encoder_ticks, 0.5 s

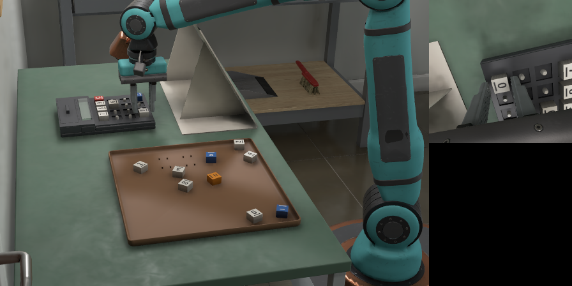R joints 22 5 104 0 71 65, 646 -240 49, 0 0 -100, 100 4 0, 31. Base. Camera 821 1364 791, -19 -86 -46, -98 21 2
2302,2103,3230,2049,2855,2791,31,0,0,2048

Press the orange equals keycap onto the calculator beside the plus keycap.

2293,2087,3212,2049,2891,2794,31,0,0,2048
